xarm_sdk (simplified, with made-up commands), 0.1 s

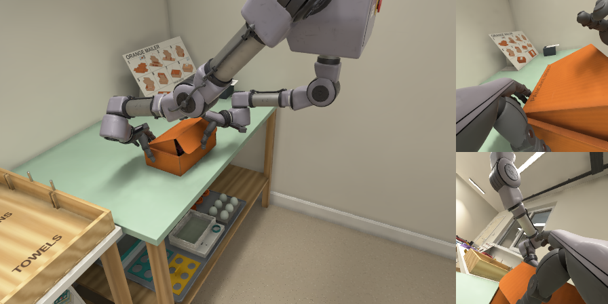R 412 30 878, 41 78 -47, 31 36 88, 96, tips 15 -32 110, 28 124 113, 5 124 113, -18 124 110, -43 118 91. L 553 72 801, -27 -32 -91, -59 80 -10, 91, tips 15 6 124, 25 -101 125, 5 -99 125, -15 -99 122, -39 -97 106. Base. Camera -143 859 1430, 38 -76 -53, -90 -44 -1
right.set_servo_cartesian([412.4, 30.3, 877.8, 117.9, -5.5, 149.5])
right.set_gripper_position(850)
right.move_thumb(15.2, -32.4, 110.1)
right.move_index(28.0, 123.8, 112.9)
right.move_middle(5.0, 124.4, 113.3)
right.move_ring(-18.0, 124.2, 109.7)
right.move_little(-43.3, 118.0, 90.5)
left.set_servo_cartesian([552.6, 71.8, 801.4, -173.5, -23.7, -146.0])
left.set_gripper_position(802)
left.move_thumb(14.8, 5.6, 124.1)
left.move_index(25.4, -100.5, 125.0)
left.move_middle(5.0, -99.5, 125.4)
left.move_ring(-15.5, -99.4, 121.7)
left.move_little(-38.6, -96.9, 105.9)
base.move(0.0, 0.0, 0.0)

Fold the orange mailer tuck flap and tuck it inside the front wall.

right.set_servo_cartesian([435.8, 29.3, 895.9, 117.5, -5.0, 149.7])
right.move_thumb(11.3, -30.0, 111.3)
right.move_index(27.8, 123.8, 112.9)
right.move_middle(5.0, 124.4, 113.2)
right.move_ring(-18.3, 124.6, 109.5)
right.move_little(-43.6, 118.0, 90.4)
left.set_servo_cartesian([550.8, 71.4, 801.1, -173.4, -23.8, -146.6])
left.set_gripper_position(783)
left.move_thumb(14.9, 5.2, 124.0)
left.move_index(24.5, -95.5, 125.9)
left.move_middle(5.0, -99.1, 125.3)
left.move_ring(-15.3, -99.6, 121.7)
left.move_little(-38.5, -97.1, 106.3)
base.move(-0.1, 0.0, 0.0)
